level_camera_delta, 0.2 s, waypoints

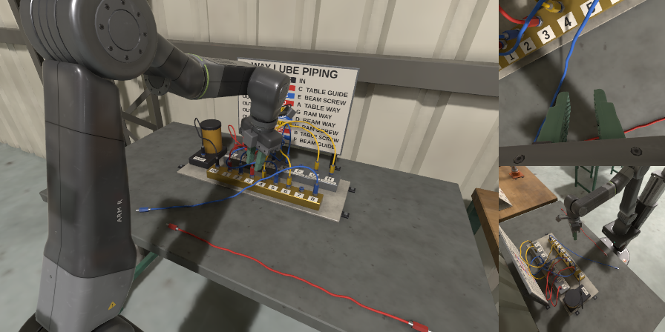R 14 384 627, -15 98 15, 64 21 -74, 24. Base. Camera 1356, 0 53 85, 100 0 0

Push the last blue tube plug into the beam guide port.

R458501501490508514520 B500500500
